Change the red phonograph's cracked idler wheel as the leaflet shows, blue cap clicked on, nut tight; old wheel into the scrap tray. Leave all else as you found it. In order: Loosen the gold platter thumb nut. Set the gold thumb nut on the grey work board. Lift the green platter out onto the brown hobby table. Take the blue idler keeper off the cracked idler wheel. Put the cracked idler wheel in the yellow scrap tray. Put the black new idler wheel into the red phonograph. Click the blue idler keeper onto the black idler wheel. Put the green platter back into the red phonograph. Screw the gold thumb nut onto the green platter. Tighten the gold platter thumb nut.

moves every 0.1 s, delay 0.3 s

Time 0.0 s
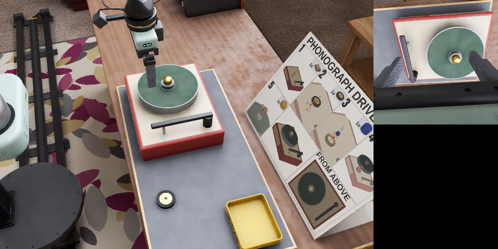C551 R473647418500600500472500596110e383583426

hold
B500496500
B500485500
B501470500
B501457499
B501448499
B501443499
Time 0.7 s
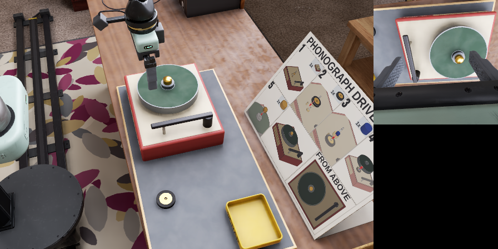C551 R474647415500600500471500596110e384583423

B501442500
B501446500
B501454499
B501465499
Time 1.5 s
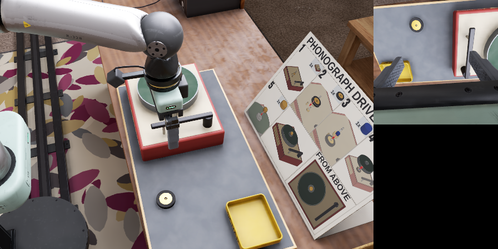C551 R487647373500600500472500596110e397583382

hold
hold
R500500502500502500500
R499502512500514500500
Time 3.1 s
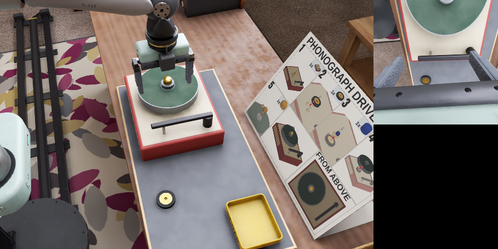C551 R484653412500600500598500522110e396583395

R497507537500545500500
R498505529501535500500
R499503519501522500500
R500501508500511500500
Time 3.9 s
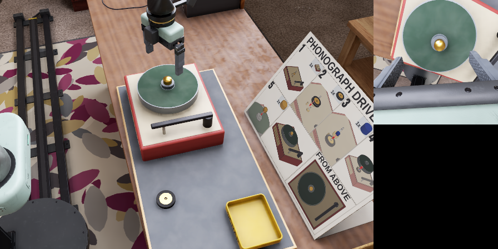C551 R483658437500600500568500427110e398586409

R504532497500518500460
R503532497500513500468
R502525499500507500500
R500515500500502500460
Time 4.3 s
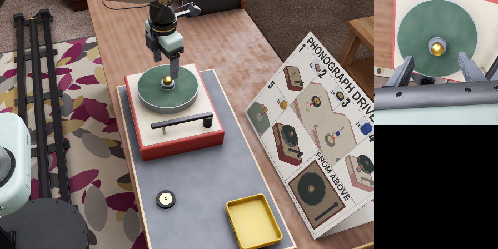C551 R484665436500600500554500416070e399587410

R500506500500500499460
R500504499500500500490
R500504499500500500490
R500504499500500500490
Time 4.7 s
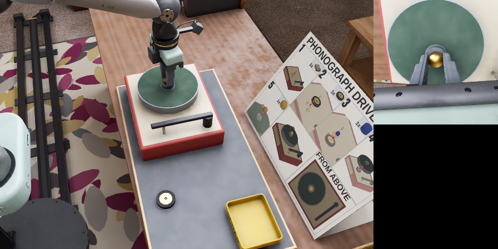C551 R484673436500600500546500411024e401589412

hold
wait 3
R500504500499492500500
R500503500499482500500
R500503499500466501500
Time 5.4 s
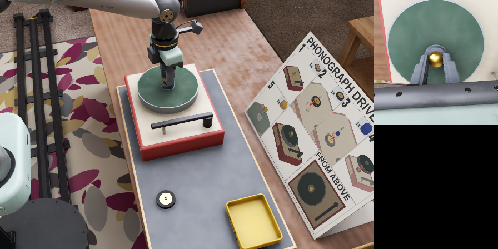C551 R484673436501600501546500411024e401589411

R500503499500452501500
R500503499500445500500
R500503499500444500500
R500503499500445500500
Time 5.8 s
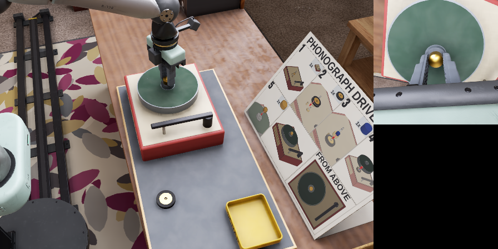C551 R484673436500600500568500427024e402589410

R500503499500445500500
R500503499499445500500
R500503499499445500500
R501503499500445500500
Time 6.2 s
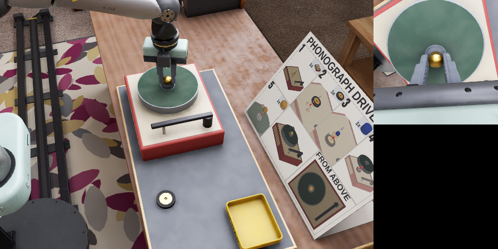C551 R484673436500600501600500501024e403588406

R501503499500445500500
R501503499500445500500e507501488
R501503499500445500500
R501503500500445500500
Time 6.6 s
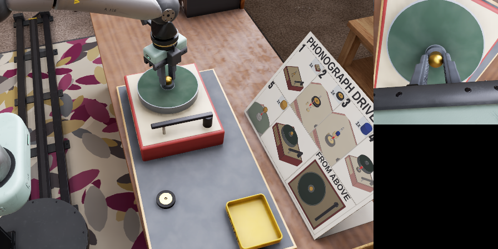C551 R484673436500600500566500575024e404588402

R501503500500444500500
R501503500500445500500
R501503500500445500500
R501503500500445500500
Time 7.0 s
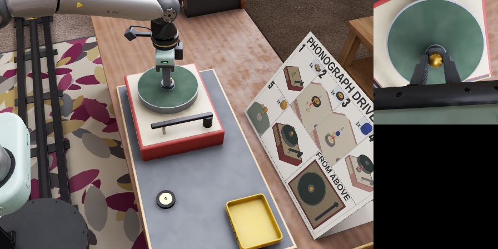C551 R484673436500600500490500599024e407588398

R501504500500445500500
R501504500500444500500
R501504500500445500500
R500504500500445500500
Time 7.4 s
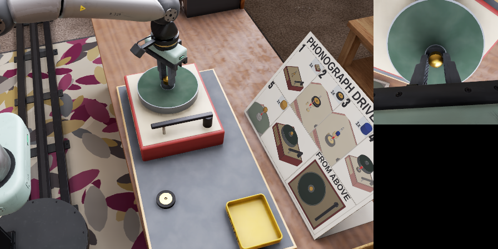C551 R484673436500600500419500559024e409589394

R500504500500445500500
R500504500500445500500e508505486
R500504500500444500500e509506485
R500504500500444500500
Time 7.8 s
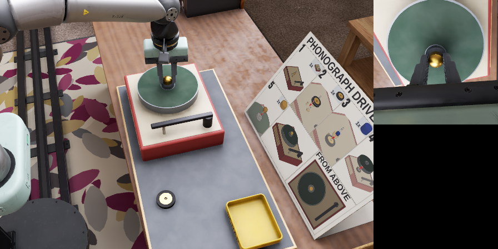C551 R484673436500600500402500480024e411590389

R500504500500445500500
R500504500500445500500
R500504500500445500500
R500504500500445501500
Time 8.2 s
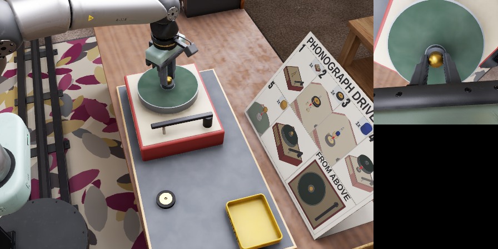C551 R484673436500600500441500419024e414592384

R500504500500448501500
R500504500500463500500
R500504499500479500510e506507490
R500504499500490500500
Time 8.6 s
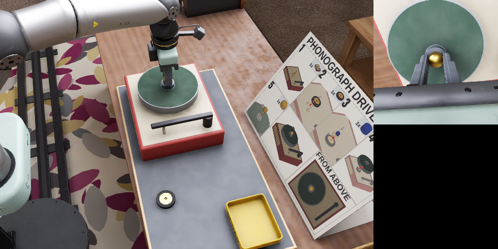C551 R484673436500600500530500405024e417595379

hold
hold
hold
hold
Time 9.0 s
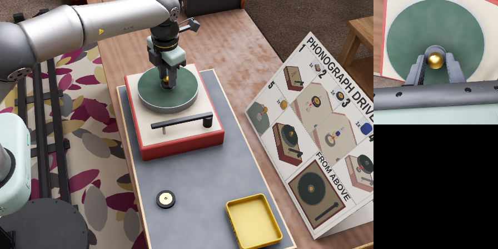C551 R484675436500600500563500422034e420598375

hold
R500500500500508500500
R500500500500518501500
R500500501500533501500
R500500500500547500500
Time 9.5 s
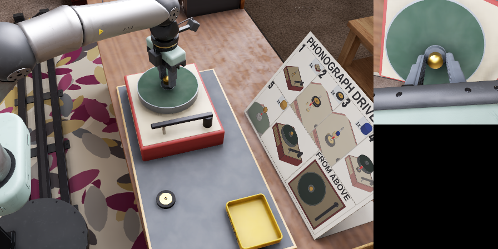C551 R484674436500600500563500423034e420598375

R499500500500553499500
R500500500500555500500
R501500500500554500500
R500500500500554500500
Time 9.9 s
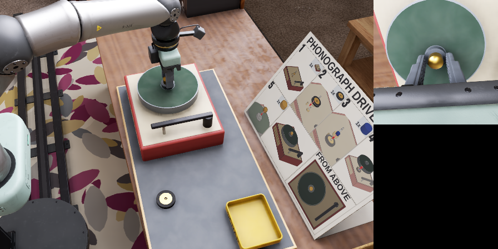C551 R484674436500600500520500402034e418595378

R499500500500554500500
R500500500500554500500
R500500500500554500500
R500500500500554500500
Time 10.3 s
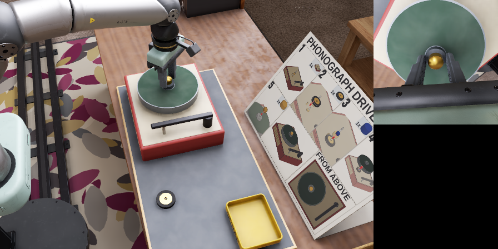C551 R484674436500600500440500420034e414592384

R500500500500554500500
R500500500500554500500
R500500500500554500500
R500500501500554501500
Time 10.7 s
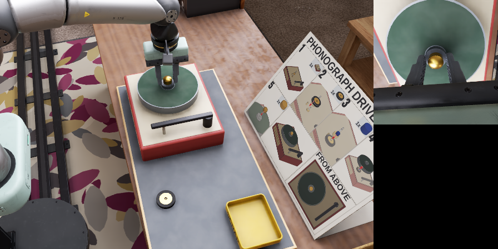C551 R484674436500600500400500490034e411590389

R500500500500554501500
R500500500500554500500e497499507
R500500500500554500500
R500500500500554500500
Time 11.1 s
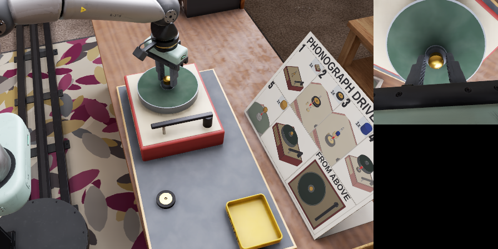C551 R484674436500600500426500567034e408589394

R500500500499554500500
R500500500500554500500
R500500500500554500500
R500500500500554500500
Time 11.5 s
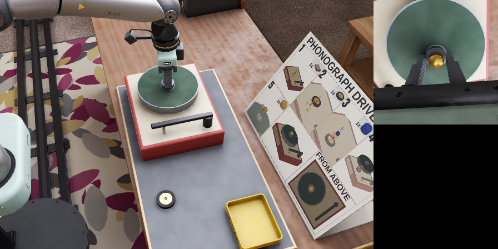C551 R484674436500600500500500600034e407589398

R500500500500554500500
R500500500500554500500
R500500500500554500500
R500501500500554500500
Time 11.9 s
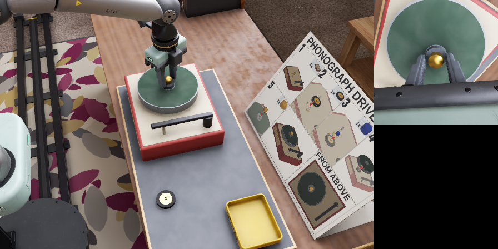C551 R484674436500600500574500567034e405589402

R500500500500554500500
R500500500500554500500
R500500500500554500500
R500500500500551500500e498500506
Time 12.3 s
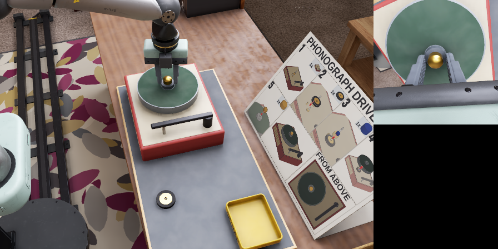C551 R484674436500600500600500490034e403589407

R500500500500536500500
R500500499500520500500
R500500500500508500500
hold
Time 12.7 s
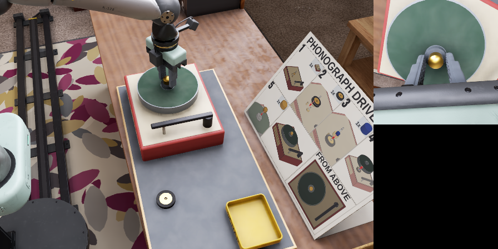C551 R484674436500600500561500421034e402589410

hold
R500500500499500500466
hold
R500500500500500500500
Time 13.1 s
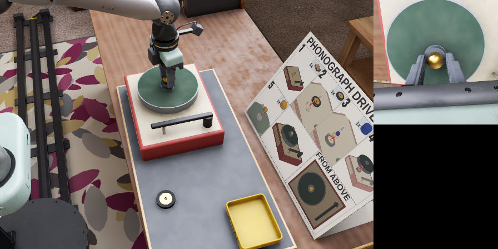C551 R484674436500600501546501411034e402589411

hold
R500500500500498500500
R500499500500492500500
R500499500500483500500
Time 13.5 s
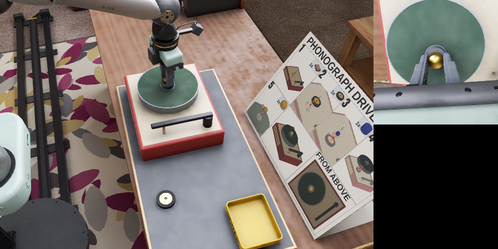C551 R484674436500600500546500411024e402589411

R500499500500467500500
R500499500500453500500
R500499500500447500500
R500499500500446500500
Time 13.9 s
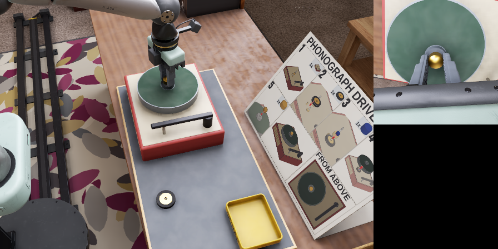C551 R484674436500600500563500422024e402589410

R500499500500446500500
R500499500500446500500
R500499500500445500500
R500499500500446500500
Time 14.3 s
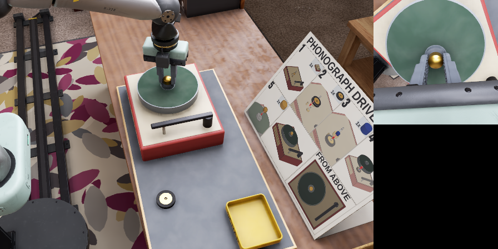C551 R484674436500600500600500491024e403589407

R500499500500446500500
R500499500500446501500
R500500500500446501500
R500500500500446500500
